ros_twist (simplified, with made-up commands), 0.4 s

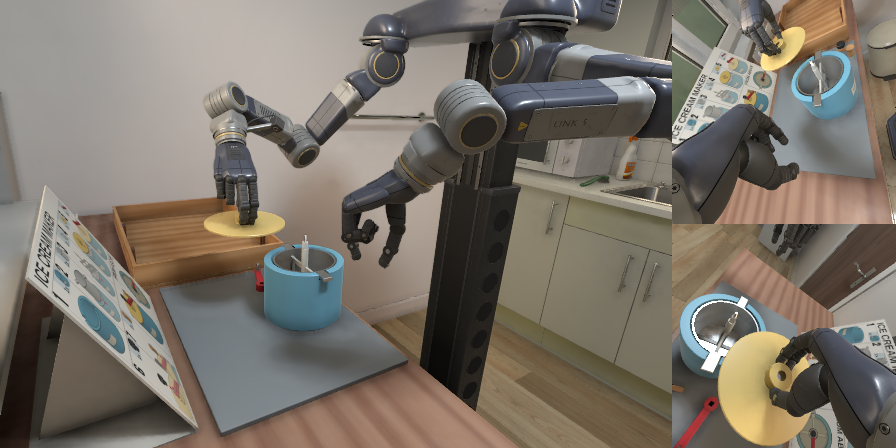R 512 -54 203, 0 0 -100, 17 99 0, 31, tips 14 24 124, 24 70 125, 7 70 125, -10 42 56, -22 41 51. L 427 248 218, 0 0 -100, -50 87 0, 16, tips 15 -25 125, 15 -69 126, 6 -43 74, -10 -40 66, -21 -39 59. Base. Camera 772 688 445, -51 -80 -31, -85 52 5

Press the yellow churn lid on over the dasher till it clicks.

right_twist: {linear: {x: -0.161, y: 0.148, z: 0.042}, angular: {x: 0.00, y: 0.00, z: 0.00}}
right_gripper: {position: 0.015}
right_thumb: {thumb_x: 0.000, thumb_y: 0.000, thumb_z: 0.000}
right_index: {index_x: 0.000, index_y: 0.000, index_z: 0.000}
right_middle: {middle_x: 0.000, middle_y: 0.000, middle_z: 0.000}
right_ring: {ring_x: 0.000, ring_y: 0.000, ring_z: 0.000}
right_little: {little_x: 0.000, little_y: 0.000, little_z: 0.000}
left_twist: {linear: {x: 0.000, y: 0.000, z: 0.000}, angular: {x: 0.00, y: 0.00, z: 0.00}}
left_gripper: {position: 0.016}
left_thumb: {thumb_x: 0.000, thumb_y: 0.000, thumb_z: 0.000}
left_index: {index_x: 0.000, index_y: 0.000, index_z: 0.000}
left_middle: {middle_x: 0.000, middle_y: 0.000, middle_z: 0.000}
left_ring: {ring_x: 0.000, ring_y: 0.000, ring_z: 0.000}
left_little: {little_x: 0.000, little_y: 0.000, little_z: 0.000}
cmd_vel: {linear: {x: 0.000, y: 0.000}, angular: {z: 0.000}}
